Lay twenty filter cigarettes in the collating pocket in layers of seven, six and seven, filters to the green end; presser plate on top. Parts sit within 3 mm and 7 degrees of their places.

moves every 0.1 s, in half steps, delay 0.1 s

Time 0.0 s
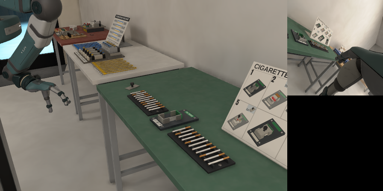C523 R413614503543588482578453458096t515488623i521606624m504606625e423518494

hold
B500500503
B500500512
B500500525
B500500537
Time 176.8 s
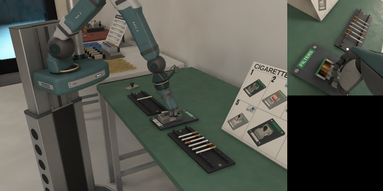C523 R528639524504584553530550419000t517537606i519553608m507543569e472504530

hold
hold
hold
R500510500
R500520500
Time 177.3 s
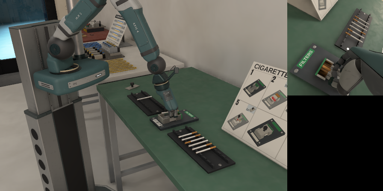C523 R528640524504584553530550419000t517537606i519553608m507543569e473504530

R500518500
R500512500
R500506500500502500500
Ri500499499
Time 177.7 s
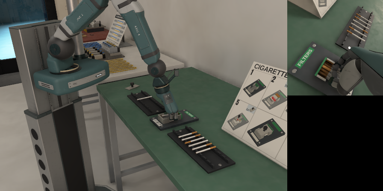C523 R528643524504584553530550419000t517537606i519553608m507543569e475507530

R498502500t500501500
R498502500t500499500i500501500
Rt500496501i500503500
Rt500494501i499505500
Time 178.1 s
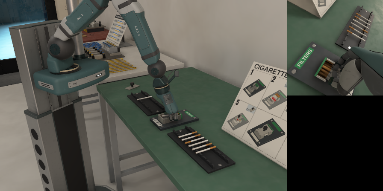C523 R528643524504584554530550419000t517537606i519554608m507543568e475507530

Rt500497500
R498502500500500500500
Rt500501499i500501500
hold
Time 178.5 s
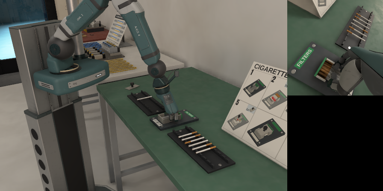C523 R528643524504584553530550419003t517533606i518558608m507543568e475507529

Rm500500501
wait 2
R498496502
R498490502
R500484502
R502482500i499502500m500500502
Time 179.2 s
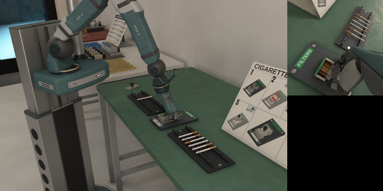C523 R528641524504584554530550419002t517534606i518559608m507543569e474506530

R506484489
R511488472498502498500i500502500m500500502
R521490446497502494500t500500501m499500502
R529492422495502493500m499500502
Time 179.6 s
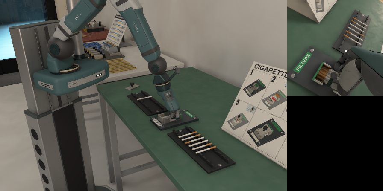C523 R530639519506585553530549418003t517534606i518561608m507543571e472505529

R537494400492502491500m500500502
R543496385490502492500m500501502
R543496379488500492500
R545498376488498490500
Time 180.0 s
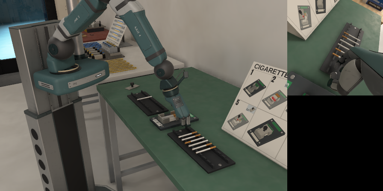C523 R539638497511587547531542415004t517533607i518561608m506543574e473509520

R545500376486498490500
R543500379486498492500
R539502389487496494500
R532504407489496494500
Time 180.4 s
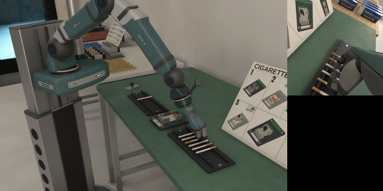C523 R549638471515591540535533412004t517533607i518561608m506544574e475518509

R523506435491498495500
R513508461
R505510481497500496500
R501512494
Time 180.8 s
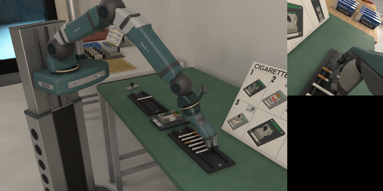C523 R554640458516592535537527411004t517533607i518561608m506544574e476527503

R500508498
R498504500
R498502500500500500500
hold
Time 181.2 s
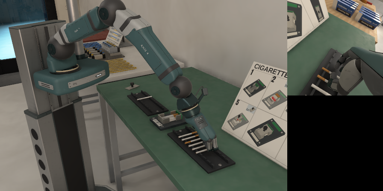C523 R554641458517592535537527411004t517533607i518561608m506544574e477527503

hold
R500512500
R500524502
R500524502
R500518500
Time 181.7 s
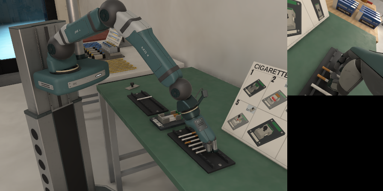C523 R554644458517592535537527411004t517533607i518561608m506544574e477529502

R500512498
R500506498
R500502500
Rt500504500i500495500
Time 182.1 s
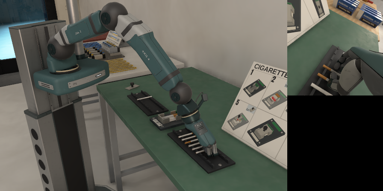C523 R554647458517592535537527411004t517533607i518561608m506544574e478531502

hold
Ri500494500
Ri501494500
Ri501494499
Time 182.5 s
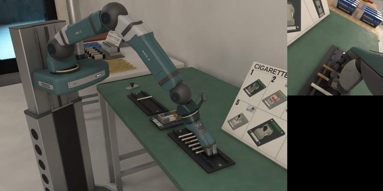C523 R554647458517592535537527411000t517537607i518556609m506544574e478531502

Rt500502499
Rt500499498i500498498
Rt500500498m500500497
hold
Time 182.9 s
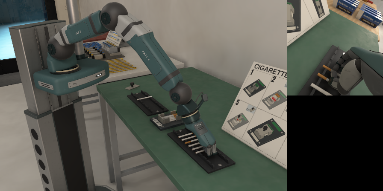C523 R554646458517592535537527411000t517537606i519553608m506544574e478531502

R500494500m500500497
R498488500m500500497
R498480500i500498499
R500478500m500500498
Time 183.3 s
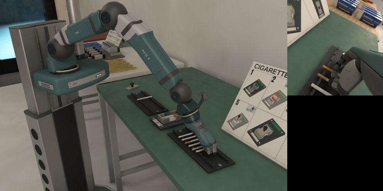C523 R554645458517592535537527411000t517537605i519553608m506544570e478530502

R500478500
R500480500
R500486500
R500492500
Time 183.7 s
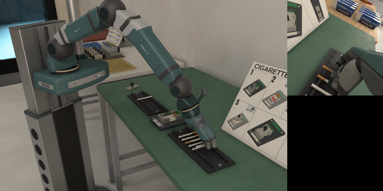C523 R554641458517592535538527411000t517536605i519553608m506544569e476527503

hold
hold
hold
R496496511
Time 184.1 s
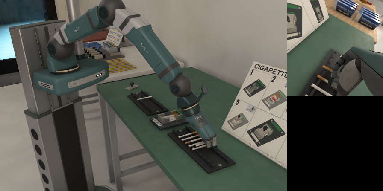C523 R554640458517592535537527411000t517536605i519553608m506544569e476526503

R489492528502500502500
R479490553507502503500
R471492576509504505500
R465492598511504506500
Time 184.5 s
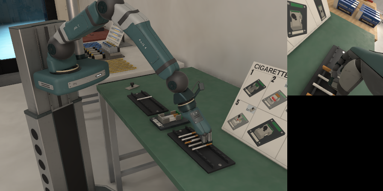C523 R550638467516591538536530412000t517536605i519553608m506544569e475522506

R459494611514504508500
R456494619514504508500
R456496619514504508500
R457498621512502510500
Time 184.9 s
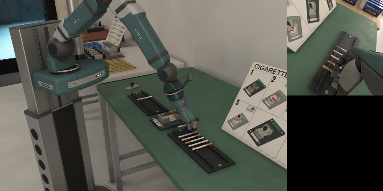C523 R541637491514588545532539414000t517536605i519553608m506544569e473512515

R458500619512500510500
R462502608510498510500
R467504591508498509500
R479506565505498507500
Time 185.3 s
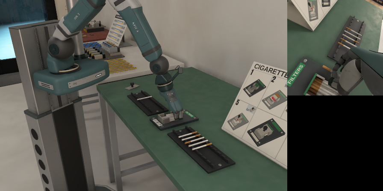C523 R531637515508585552529548417000t517536605i519553608m506544569e471505526

R489506541
R496510521
R499512508500498502500
R500508502
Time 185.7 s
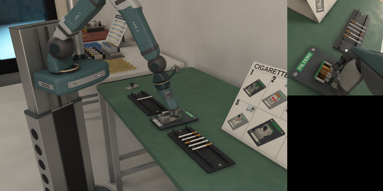C523 R529639522505584554528550418000t517536605i519553608m506544569e472504530

R500504500
hold
hold
hold
R500508500
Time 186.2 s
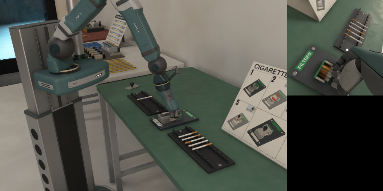C523 R529639523505584554529550419000t517536605i519553608m506544569e473505530

R500516500
R500516500
R500514500
R500512500
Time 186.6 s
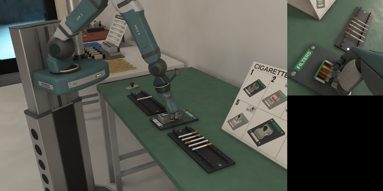C523 R529642523504584554529550419000t517536605i519553608m506544569e474507529

R500510500
R500506500
Rt501501500i500499500
R498502500t500501500
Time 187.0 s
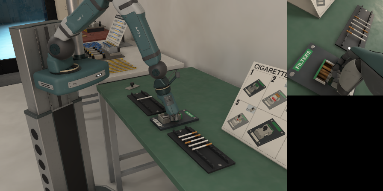C523 R529644523505584554529550419000t517536605i519553608m506544569e475508529

Rt500499500i500501500
R500500500t500496500i500504500
Rt500495500i500505500
Rt500498500i499504500
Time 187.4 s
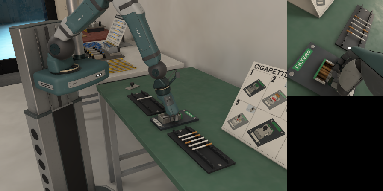C523 R529644523505584554529550419000t517535605i519553607m506544568e476508529

Ri499503500
Rt500501500
Rt500501500
hold
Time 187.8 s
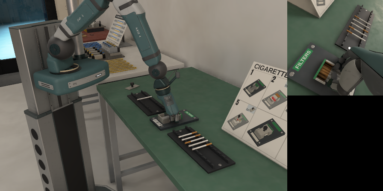C523 R529644523505584554529550419003t517533605i518558607m506544568e476508529

hold
Ri500499500
hold
R500494500
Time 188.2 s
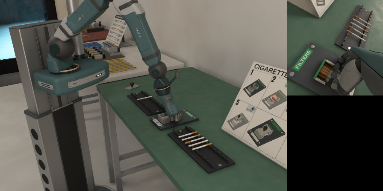C523 R529644523505584554529550419002t517534605i518558607m506544568e476508529

R500488500
R500482500i500503500m500500502
R500478498
R504478489500502498500t500499501m500500502
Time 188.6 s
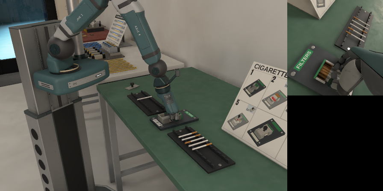C523 R529642523505584554529550419002t517534605i518558608m506544569e474507529

R508480478m500500502
R516484454497500496500m500500502
R525486433495500493500m500500502
R533488413492502491500m500500502
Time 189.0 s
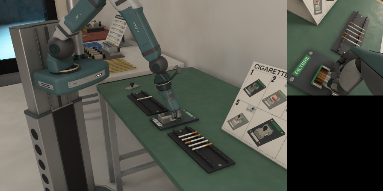C523 R532637515507585552529548417004t517533606i518561608m506544572e472505526

R537492398490500492500m500500502
R540496391490498492500
R539496389488498492500
R539498387488498492500
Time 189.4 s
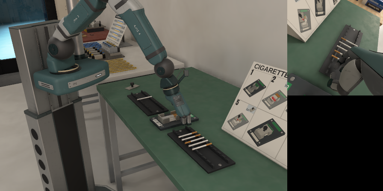C523 R539636496511587547532542415004t517533606i518561608m506544574e472509519

R537502390488498492500
R534508403489496494500
R530510417489496494500
R522514439491498495500
